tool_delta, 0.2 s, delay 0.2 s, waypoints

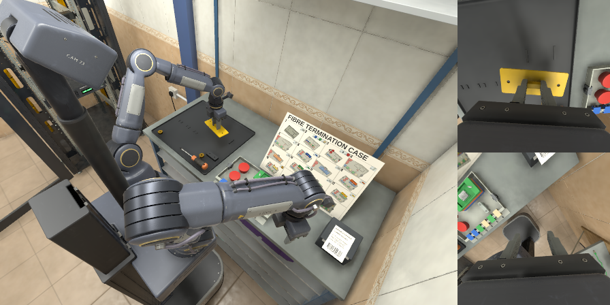R 176 649 262, 0 100 0, 27 0 -96, 56. L -46 787 861, -1 100 0, 59 0 -81, 27. Base. Camera 902, 2 76 65, 100 -2 0

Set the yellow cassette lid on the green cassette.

R500500500501500500500 L509647489500500497491 B500500500
